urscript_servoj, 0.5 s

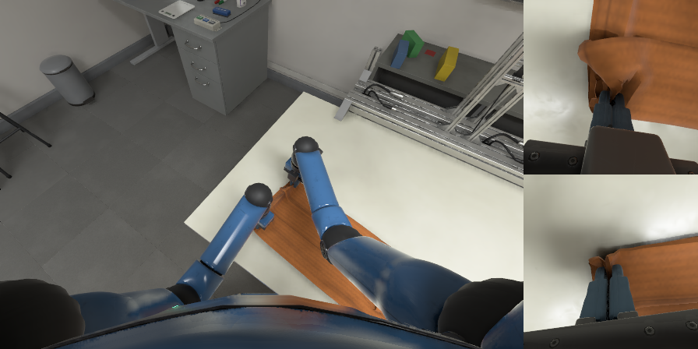R joints -9 24 67 2 -88 -131, 577 -130 34, 3 3 -100, -65 -76 -4, 7. L joints -33 4 94 -2 -98 -8, 409 14 37, 3 3 -100, -64 -76 -4, 5. Torso joints 697. Base. Head 0 58. Camera 100 0 858, 53 0 -85, 0 -100 0
servoj([-0.1586, 0.4122, 1.1634, 0.0276, -1.5438, -2.2812]) # right
rq_move(237) # right
servoj([-0.5737, 0.0734, 1.6419, -0.0419, -1.7057, -0.1336]) # left
rq_move(242) # left
set_torso([0.697])
set_base([0.000, 0.000, 0.0000])
set_head([-0.0012, 1.0118])

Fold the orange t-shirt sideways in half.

servoj([-0.1101, 0.3275, 1.3982, 0.0807, -1.6453, -2.3193]) # right
servoj([-0.6643, 0.0768, 1.7418, -0.1213, -1.8143, -0.0663]) # left
rq_move(238) # left
set_base([0.000, 0.000, 0.0003])
set_head([-0.0013, 1.0100])
